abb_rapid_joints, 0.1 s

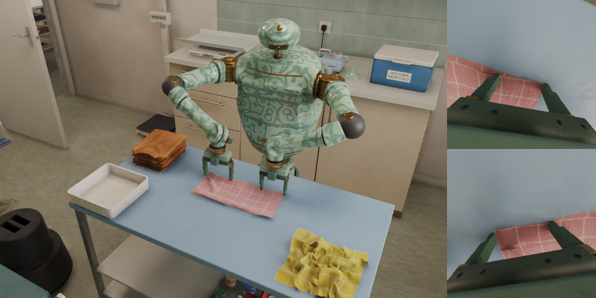R joints 102 26 -119 109 -118 74 -124, 422 -108 14, 0 0 -100, -13 99 0, 107. L joints 99 35 -117 115 -124 78 -113, 406 144 14, 0 0 -100, -10 99 0, 86. Torso joints 299. Base. Camera 1613 611 1001, -74 -43 -52, -49 87 -2
T_ROB_R: MoveAbsJ [101.7,26.4,-119.4,109.2,-117.9,73.6,-123.9], vmax, fine, tool0;
T_ROB_R: g_MoveTo 107.5;
T_ROB_L: MoveAbsJ [99.3,34.7,-117.2,115.2,-123.6,77.7,-113.3], vmax, fine, tool0;
T_ROB_L: g_MoveTo 86.3;
Set_torso [298.7];
Set_base [0.0,0.0,0.0];

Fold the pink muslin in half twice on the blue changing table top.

T_ROB_R: MoveAbsJ [103.4,26.9,-118.7,109.9,-116.2,75.2,-124.2], vmax, fine, tool0;
T_ROB_R: g_MoveTo 104.5;
T_ROB_L: MoveAbsJ [100.9,35.4,-116.6,116.5,-122.6,79.0,-112.9], vmax, fine, tool0;
T_ROB_L: g_MoveTo 86.2;
